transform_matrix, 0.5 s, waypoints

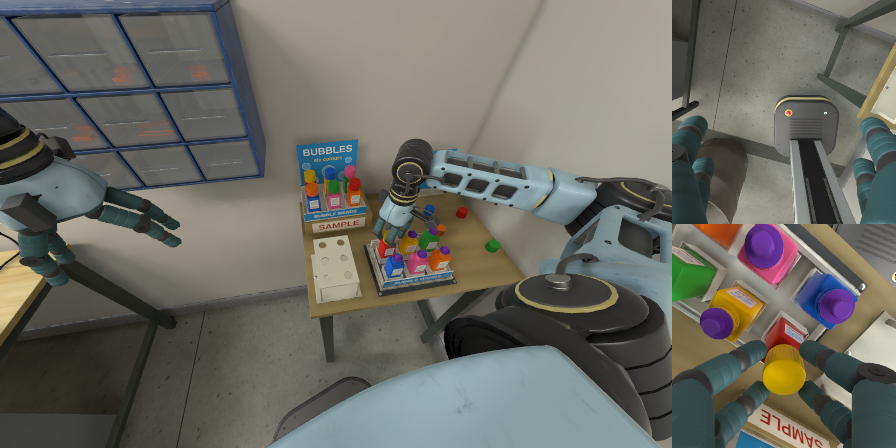R 378 -328 115, 1 -1 -100, -34 94 -1, 24, tips 19 -21 131, 19 19 131, -19 19 131, -19 -20 131. L 422 153 316, 0 0 -100, 0 -100 0, 112, tips 19 66 131, 19 -66 131, -19 -66 131, -19 66 131. Base. Camera 122 -36 577, 58 -30 -76, -46 -89 0
right matrix: -0.941 -0.338 0.010 0.378 -0.338 0.941 -0.008 -0.328 -0.007 -0.011 -1.000 0.115; gripper: 0.024; thumb: 0.019 -0.021 0.131; index: 0.019 0.019 0.131; middle: -0.019 0.019 0.131; ring: -0.019 -0.020 0.131
left matrix: 1.000 0.000 -0.002 0.422 0.000 -1.000 0.001 0.153 -0.002 -0.001 -1.000 0.316; gripper: 0.112; thumb: 0.019 0.066 0.131; index: 0.019 -0.066 0.131; middle: -0.019 -0.066 0.131; ring: -0.019 0.066 0.131
base: 0.000 0.000 0.000

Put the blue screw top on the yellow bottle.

right matrix: -0.826 -0.563 0.007 0.378 -0.563 0.826 -0.008 -0.330 -0.001 -0.011 -1.000 0.134; gripper: 0.027; thumb: 0.019 -0.022 0.131; index: 0.019 0.022 0.131; middle: -0.019 0.021 0.131; ring: -0.019 -0.021 0.131
left matrix: 1.000 0.000 -0.001 0.422 0.000 -1.000 0.001 0.153 -0.001 -0.001 -1.000 0.316
